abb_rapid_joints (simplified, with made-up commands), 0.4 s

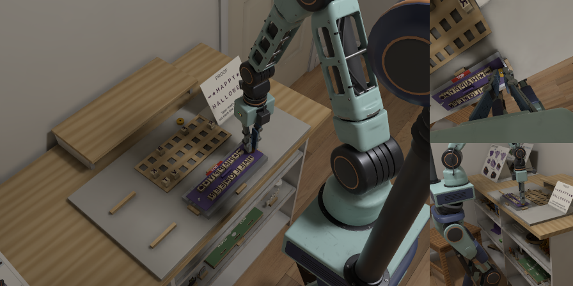R joints 20 29 4 129 -4 22 3, 384 -100 72, 1 1 -100, -26 -97 -1, 12. Torso joints 392. Base. Camera -126 626 1095, 44 -49 -76, -76 -65 -2
MoveAbsJ [19.9,29.4,4.2,129.0,-4.3,21.5,2.8], v10, fine, tool0;
g_MoveTo 12.1;
Set_torso [392.3];
Set_base [0.0,0.0,0.0];

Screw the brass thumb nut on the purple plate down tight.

MoveAbsJ [8.4,30.3,-8.1,128.7,11.5,21.7,43.6], v150, fine, tool0;
g_MoveTo 12.3;
Set_base [-0.1,-0.1,0.0];
